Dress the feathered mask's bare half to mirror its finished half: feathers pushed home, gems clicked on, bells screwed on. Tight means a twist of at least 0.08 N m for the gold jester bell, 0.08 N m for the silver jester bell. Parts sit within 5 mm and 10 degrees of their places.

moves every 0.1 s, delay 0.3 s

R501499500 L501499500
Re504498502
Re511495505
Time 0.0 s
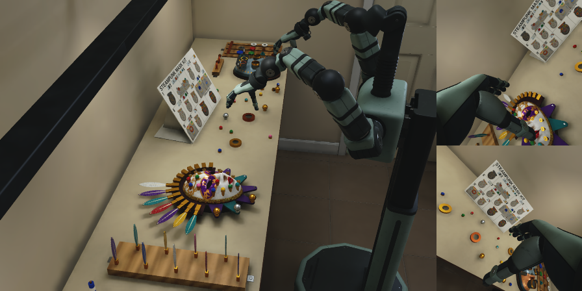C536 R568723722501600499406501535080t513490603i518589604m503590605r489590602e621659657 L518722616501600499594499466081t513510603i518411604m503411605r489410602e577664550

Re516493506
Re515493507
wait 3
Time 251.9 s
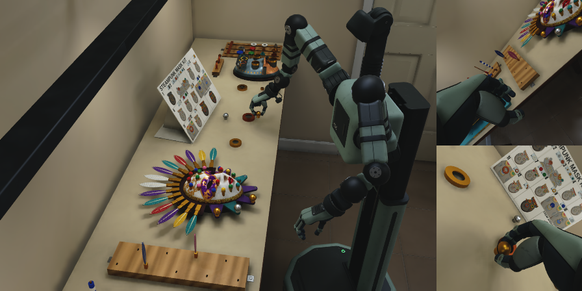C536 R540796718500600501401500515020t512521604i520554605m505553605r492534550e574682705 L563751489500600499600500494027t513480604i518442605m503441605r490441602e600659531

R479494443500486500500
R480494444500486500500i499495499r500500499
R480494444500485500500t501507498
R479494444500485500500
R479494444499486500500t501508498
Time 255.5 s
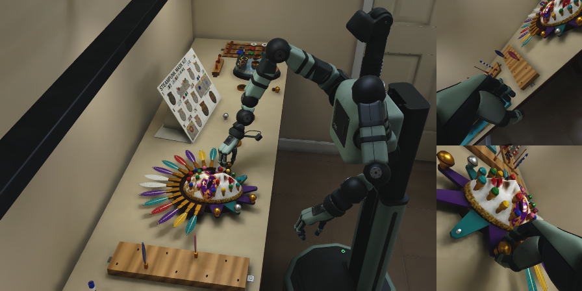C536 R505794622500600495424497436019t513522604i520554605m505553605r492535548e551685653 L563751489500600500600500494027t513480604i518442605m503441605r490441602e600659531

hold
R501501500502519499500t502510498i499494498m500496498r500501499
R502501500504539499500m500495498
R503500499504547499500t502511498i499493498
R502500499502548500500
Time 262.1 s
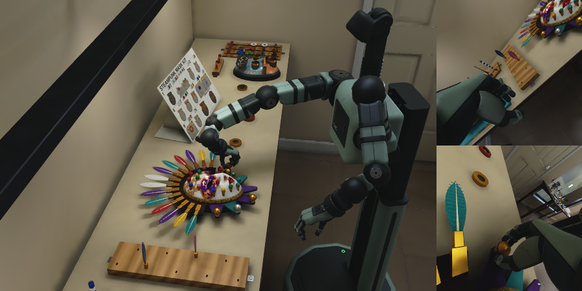C536 R505795622500600500583500556024t512520605i520557606m505558605r492534555e542725638 L563751489500600500600500494027t513480604i518442605m503441605r490441602e600659531

R502499502500504500500t500503499i499497499m501500500
R501500501500524501500t501511498i499495498m500499499
R501500501499546501500t502517496i499492498m500496498r500500498
R502499502499556500500t502518495i499491497m499493497
R502499502499557499500i498490497r500500498
R502499501499558500500t503516496r500500498
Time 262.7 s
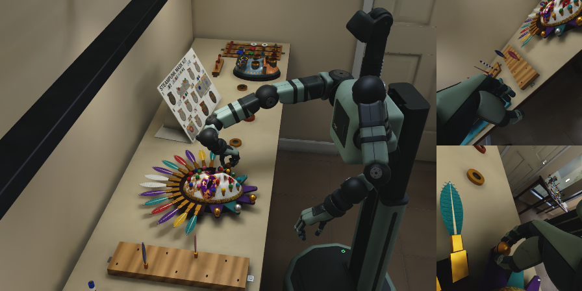C536 R505795622500600500590500544021t512521604i520554605m506555605r492534555e542725640 L563751488500600500600500494027t513480604i518442605m503441605r490441602e600659531

R503498501499558500500t504516496r500500498
R503498500499558500500r500500498
R502498500499558500500
R502498501499558500500r500500498
R502498500499558500500
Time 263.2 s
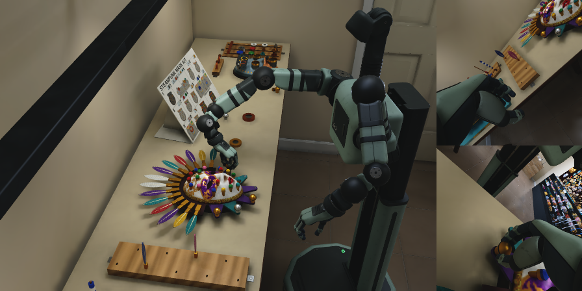C536 R506795622500600500583500444018t511523604i520553605m505554605r492534552e540712657 L563751489500600500600500494027t513480604i518442605m503441605r490441602e600659531

R501498500499558500500
R501498500499557500500t505516495r500501498e512479514
R501498501500557500500
R501498501500558500500
R501498500500555500500
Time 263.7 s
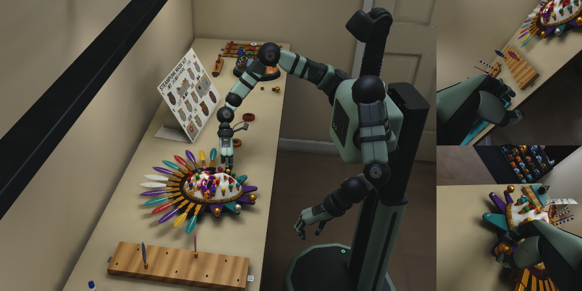C536 R506795622500600500490500401018t511523604i520553605m505554605r492534550e546695670 L563751489500600500600500494027t513480604i518442605m503441605r490441602e600659531

R501498500499552500500t503515496r500501499
R501498500499550501500
R501498500500549501500
R501498500501549500500
R501499500500553500500
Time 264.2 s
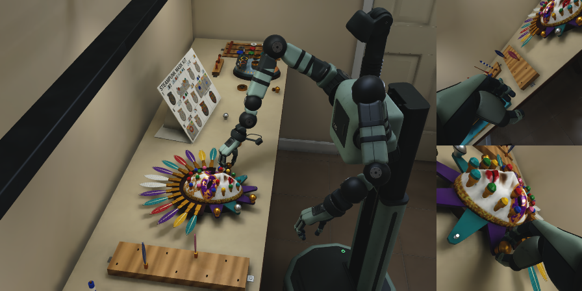C536 R506795622501600500410501457018t513524604i520554606m505554605r492535548e550687664 L563751489500600500600500494027t513480604i518442605m503441605r490441602e600659531

R501499500500557500500
R500498501500559500500
R500498501500559500500
R501498501500559500500
R502498500500550500500
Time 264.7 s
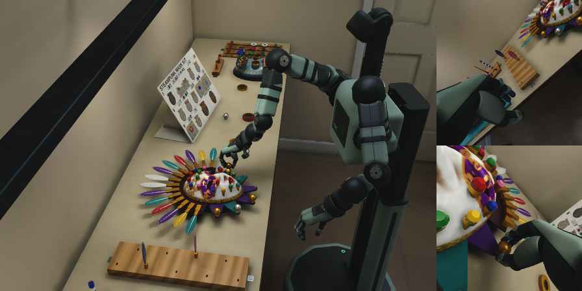C536 R506795622500600499412501548018t513524604i520554606m505554605r492536547e550691639 L563751488500600500600500494027t513480604i518442605m503441605r490441602e600659531

R502498500500528500500
Rt502514496i498491497m500495498
hold
hold
hold
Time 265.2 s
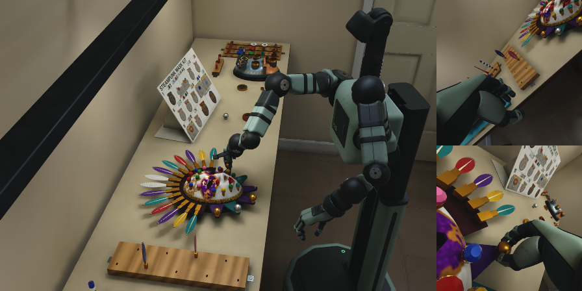C536 R506795622500600500482500598018t512523605i520554606m505554605r492536547e550706626 L562751488500600500600500494027t513480604i518442605m503441605r490441602e600659531

R501498501500499500500t502512497i499492498m500496498
R501498501500498500500t501505499i500496499m500498499
Rt500499500i500501500m500499500
R501498501500495500500m500501500
R500499502500476500500t500499500
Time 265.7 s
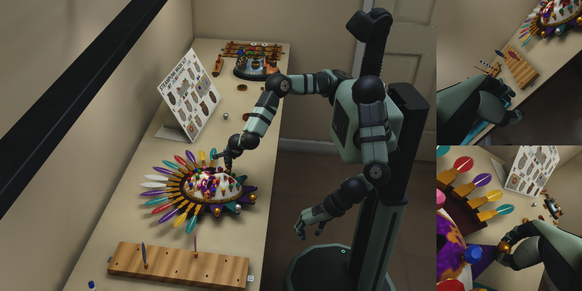C536 R506795622500600500482500598018t512523605i520554606m505555605r492536547e550706625 L563751489500600500600500494027t513480604i518442605m503441605r490441602e600659531

R500499502500455500500t500499500i500501500m500501500
R502499501500444500500t500498500i500502500m500502500
R503499501500442500500t499495500i500507500m500506500r500499502
R502499501499443500500t500492500i500508500m500508500r500499504
R501500501499443500500t500495500r500498505
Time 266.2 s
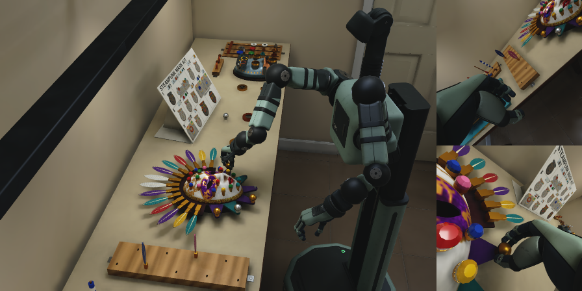C536 R505795622500600500440500580023t513520605i520556606m505556605r492536547e550699630 L563751488500600500600500494027t513480604i518442605m503441605r490441602e600659531

R500500501500446501500r500499505
R500499501500450501500r500499504
R501499501500451500500r500500503
R500499501500450501500m501500500
R500499501500449501500r500500501
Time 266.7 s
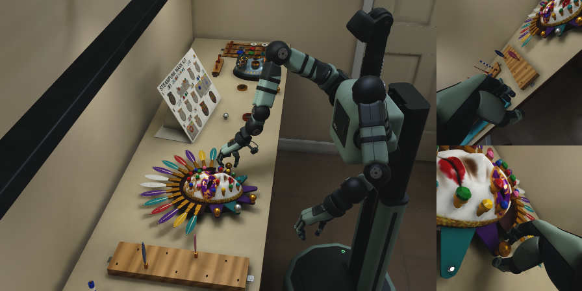C536 R506795622500600500401500490037t512514605i520564606m505564605r492534553e551686650 L563751489500600500600500494027t513480604i518442605m503441605r490441602e600659531

R500500501500445500500
R500500500500442500500
R501500500500442500500
R502499501500442500500
R502500501500442500500
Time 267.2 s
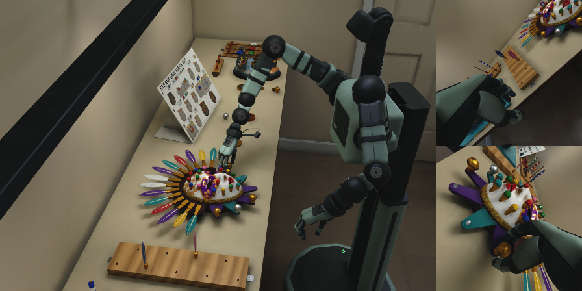C536 R506795622500600500450500413037t512514605i520564606m506564605r492534555e549689669 L563751489500600500600500494027t513480604i518442605m503441605r490441602e600659531

R502500500501441501500
R502500501501442501500
R502499501501442500500
R502499502501442500500
R502500502501443500500e496537470
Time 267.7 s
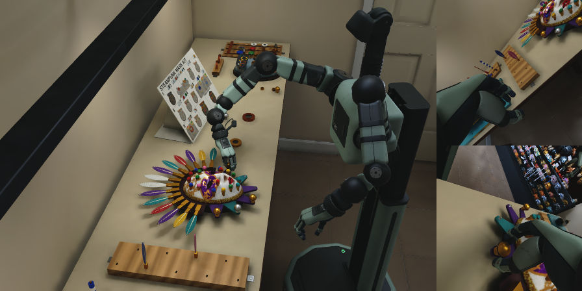C536 R505795621499600500553500415037t512514605i520564606m506564605r492534555e543703663 L563751489500600500600500494027t513480604i518442605m503441605r490441602e600659531

R502499502501443500500
R502498501501443500500
R502499501501442500500
R502499501501451500500e506505472
R501499502501473500500
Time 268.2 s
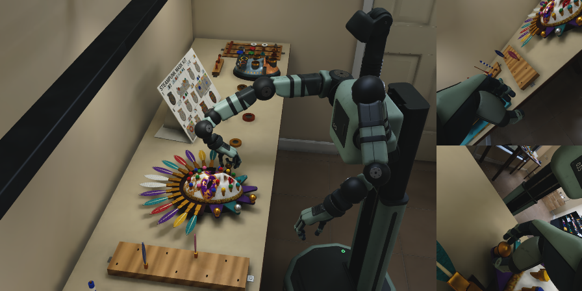C536 R505795622500600499600500505037t512514605i520564606m506564605r492534555e540722648 L563751489500600500600500494027t513480604i518442605m503441605r490441602e600659531

hold
hold
hold
hold
R503499500500502501500t500502500i500497500m500499500
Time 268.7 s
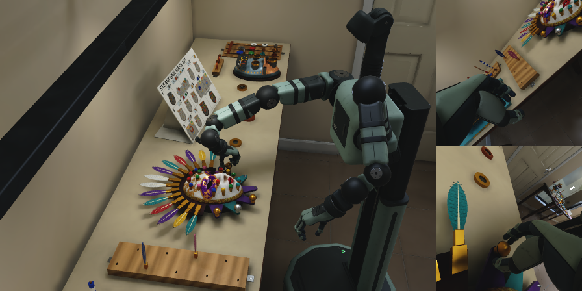C536 R505794622500600500581500558037t512514605i520564606m506564605r492534555e542725637 L563751488500600500600500494027t513480604i518442605m503441605r490441602e600659531

R503499500500503501500t500506500i500494500m500495500
Ri500493500
Rt500506500i500493500m500495500
Rt500505500i500493500m500495500
Rt500505500i500493500m500495500
